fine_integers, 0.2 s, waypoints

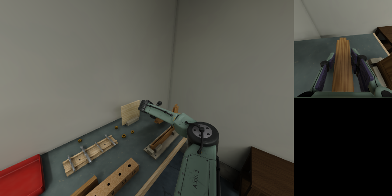R 961 -65 933, 58 -54 -61, -71 -71 -4, 44. Base. Camera 248 8 1371, 93 8 -37, 8 -100 0
96089,-6473,93331,23724,-10065,11848,4427,0,0,0

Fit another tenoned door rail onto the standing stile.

91907,-4976,99974,24033,-13836,10679,3458,-37,-46,-1
